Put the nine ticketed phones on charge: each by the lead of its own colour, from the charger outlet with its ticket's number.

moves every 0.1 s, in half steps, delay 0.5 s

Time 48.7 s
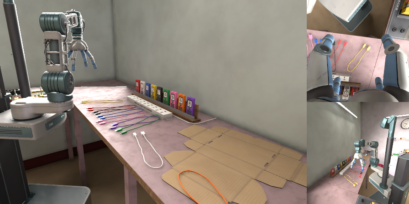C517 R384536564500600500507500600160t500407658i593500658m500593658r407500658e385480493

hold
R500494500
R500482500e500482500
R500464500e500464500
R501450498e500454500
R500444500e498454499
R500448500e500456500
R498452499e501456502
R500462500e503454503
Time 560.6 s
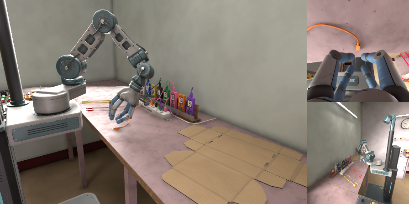C517 R452585474442580481469458415031t500475658i525500658m500525658r475500658e445479495

R498514499e499518502
R500510500t500499500i501500500e498510501
R500510500e500506500
Rt500496501i504500501
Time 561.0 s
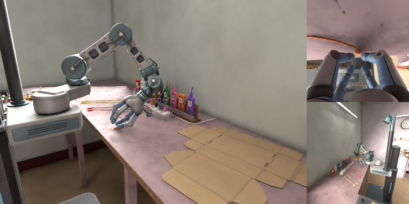C517 R453591474428565476479447418031t500475658i525500658m500525658r475500658e461491498

Rt500495502i506500502
Rt500494502
Rt500500502i499500502m500495500r505500500
Rt500501502i494500502
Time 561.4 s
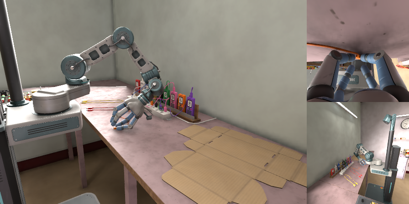C517 R453593474427564476479446418028t500478657i522500656m500525658r475500658e462494498

Rt500502502i499500502m500495500r505500500
Rt500496501i504500501m500495500r505500500
Rm500495500r505500500
Rt500501500i498500500m500498499r502500499
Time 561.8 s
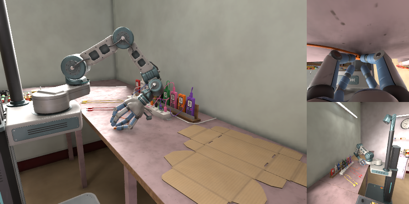C517 R452593474427564476479446418028t500478656i522500656m500525658r475500658e462495498

Rt500503500i495500499m500497498r503500498
hold
hold
R497504495500496500500
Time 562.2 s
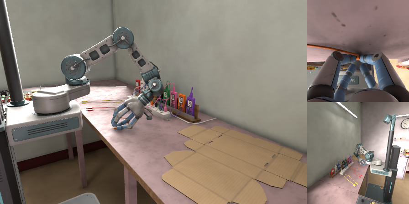C517 R453594474427564476479446418019t500481657i519500657m500519658r481500658e462495498

R498504491500490500500
R498504487500480500500
R498504480500472500500
R497504476498466499500
R497504474498462499500
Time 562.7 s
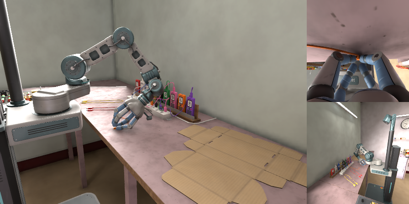C517 R453594474427564476479446418015t500481657i518500657m500516656r484500656e462495498

R497502476500460500500
R495502474500460500500
R495502474498460499500
R497502474498460499500
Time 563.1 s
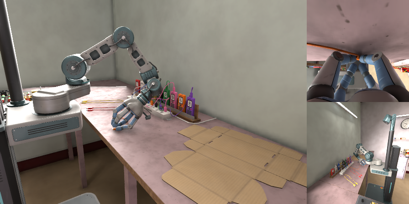C517 R452594472431564467490447416015t500481657i518500657m500516656r484500656e461494501

R497502474500462500500
R497502474500462500500
R495502474501460498500
R495502475501460498500
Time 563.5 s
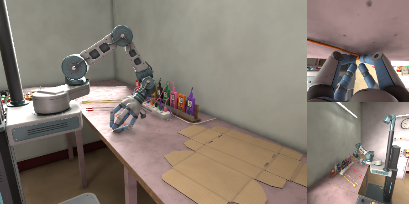C517 R452594466442564450513447416015t500481657i518500657m500516656r484500656e458492506

R497502476500460500500
R497502474500460500500
R497502474500460500500
R495502474500462500500
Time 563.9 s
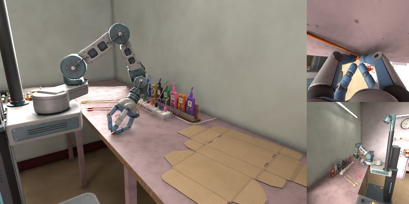C517 R452594461458564436535446423015t500481657i518500657m500516656r484500656e454489509

R495502475498464499500e474502503
R495502475499466498500e469500499
R492500477501470498500e474502490
R491502474500476500500e479502487
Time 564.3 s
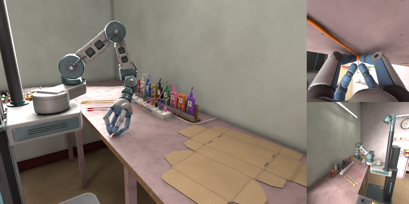C517 R452594455478564427556447436015t500481657i518500657m500516656r484500656e448487512

R490502476500482500500e484504485
R489502480501484498500e488502486
R492502479501486498500e489504486
R493502483500488500500e492504485
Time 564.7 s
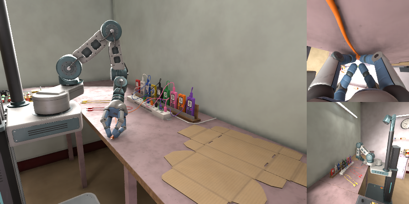C517 R452594450498564423570446453015t500481657i518500657m500516656r484500656e443486512

R493502488500490500500
R495502490500494500500
hold
hold
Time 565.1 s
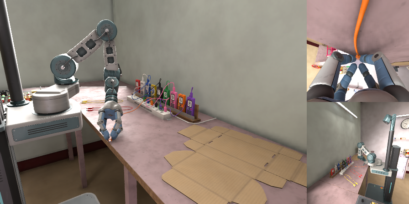C517 R450594446510564424576445464015t500481657i518500657m500516656r484500656e440486509

R499502498500500500500
hold
hold
hold
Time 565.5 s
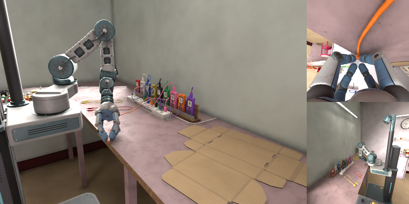C517 R449594443516564425578445469015t500481657i518500657m500516656r484500656e438486506

R504502495
R507502490501500498500
R510502482
R513502479501500496500
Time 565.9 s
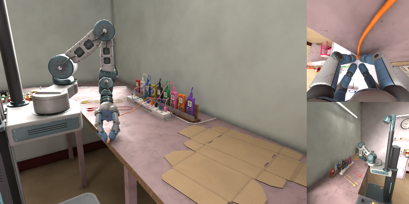C517 R449594443516564425578445470015t500481657i518500657m500516656r484500656e439487506

R515502479501500496500
R512502481502500494500
R507502483506500487500
R502504486511500478500
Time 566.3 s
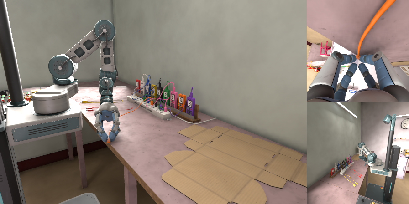C517 R450594442517564425578445470015t500481657i518500657m500516656r484500656e439487505

R498506491515500471500
R495506494517498465500
R495506496514498469500
R497506497508498480500
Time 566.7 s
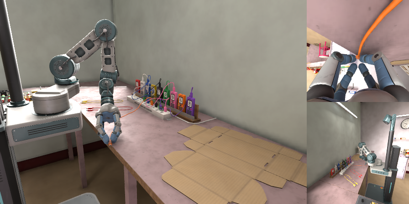C517 R452594438518564426576443469015t500481657i518500657m500516656r484500656e442487501

hold
Re430496496
Re432496496
Re432496496
